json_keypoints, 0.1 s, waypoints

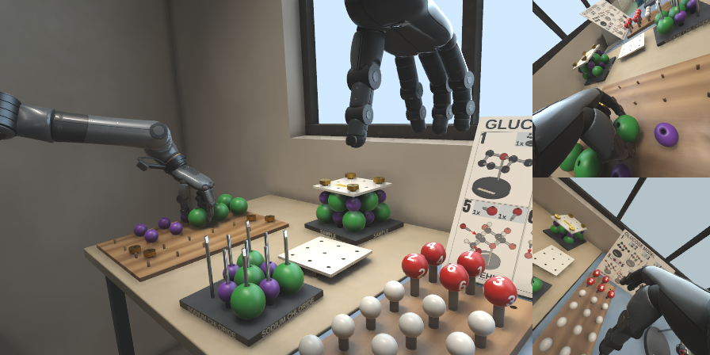R 502 -340 293, 0 0 -100, 100 0 0, 96, tips 17 -13 122, 29 106 123, 6 107 125, -18 107 121. L 588 320 41, 1 0 -100, -63 77 -1, 30, tips 17 -13 123, 26 -74 125, 6 -44 74, -13 -40 66. Base. Camera 174 -570 329, 57 80 -20, 80 -59 -8
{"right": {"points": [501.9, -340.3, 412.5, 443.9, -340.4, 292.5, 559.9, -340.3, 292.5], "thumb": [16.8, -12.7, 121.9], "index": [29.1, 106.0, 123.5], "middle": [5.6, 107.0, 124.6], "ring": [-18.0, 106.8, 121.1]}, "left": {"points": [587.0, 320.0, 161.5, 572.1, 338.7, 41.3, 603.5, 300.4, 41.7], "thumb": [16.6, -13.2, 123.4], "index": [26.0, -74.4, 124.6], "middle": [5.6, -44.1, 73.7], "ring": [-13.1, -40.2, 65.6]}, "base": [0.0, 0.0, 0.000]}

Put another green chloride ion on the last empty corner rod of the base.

{"right": {"points": [501.9, -340.5, 412.5, 443.9, -340.5, 292.5, 559.9, -340.4, 292.5]}, "left": {"points": [587.5, 318.5, 175.2, 576.2, 331.0, 55.2, 597.5, 305.0, 55.2], "thumb": [18.4, -31.7, 121.4], "index": [25.0, -59.3, 121.6], "middle": [5.6, -44.1, 69.6], "ring": [-13.2, -40.2, 61.5]}, "base": [0.1, 0.0, 0.000]}
